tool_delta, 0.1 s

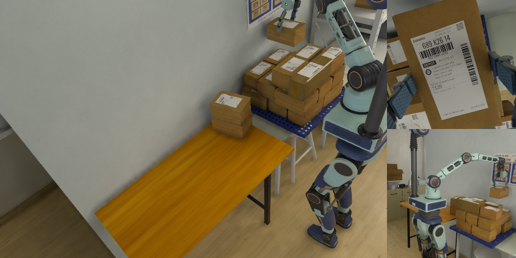R 405 874 1702, -12 98 13, 73 0 68, 112. Base. Camera 2027, -11 68 72, 99 16 0

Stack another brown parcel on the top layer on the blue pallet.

R500499498500500500495 B500482500
